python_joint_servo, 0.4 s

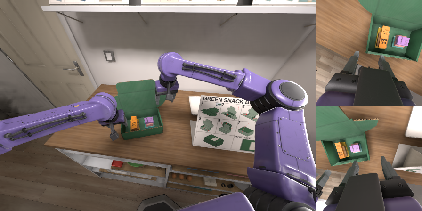R joints 116 39 83 98 -44 -110 94, 528 -135 247, 21 0 -98, 1 -100 0, 67. L joints 108 44 81 118 -66 -98 105, 484 113 166, 34 0 -94, -1 -100 0, 60. Torso joints 747. Base. Head -12 44. Camera 130 -17 607, 70 -15 -69, -21 -98 0
right.servo_j([2.016, 0.680, 1.448, 1.713, -0.768, -1.915, 1.633])
right.gripper.move(0.067)
left.servo_j([1.890, 0.762, 1.419, 2.065, -1.149, -1.715, 1.828])
left.gripper.move(0.060)
torso.move(0.747)
base.move(0.000, 0.000, 0.000)
head.move(-0.210, 0.767)

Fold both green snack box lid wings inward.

right.servo_j([1.980, 0.681, 1.486, 1.668, -0.775, -1.920, 1.459])
right.gripper.move(0.040)
left.servo_j([1.875, 0.775, 1.461, 2.006, -1.109, -1.713, 1.613])
left.gripper.move(0.040)
base.move(0.000, 0.000, 0.001)
